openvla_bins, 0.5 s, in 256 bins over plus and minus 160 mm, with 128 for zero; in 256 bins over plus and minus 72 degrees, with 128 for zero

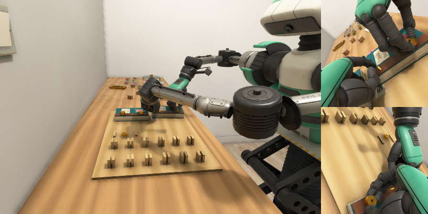R 75 6 855, -3 94 33, -76 19 -62, 13, tips 13 33 123, 23 62 125, 6 61 124, -10 42 57, -22 41 51. L -30 44 823, -4 83 56, 2 56 -83, 0, tips 33 -78 95, 28 -109 121, 5 -40 64, -10 -37 58, -22 -38 54. Base. Camera 330, 3 -95 -32

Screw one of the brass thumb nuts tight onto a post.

128 128 129 125 217 158 0 128 127 129 128 128 128 128 128 128 128 128 128 128 129 128 128 128 128 128 128 128 0 128 128 128 128 127 127 128 128 128 128 128 128 128 128 128 128 128 128
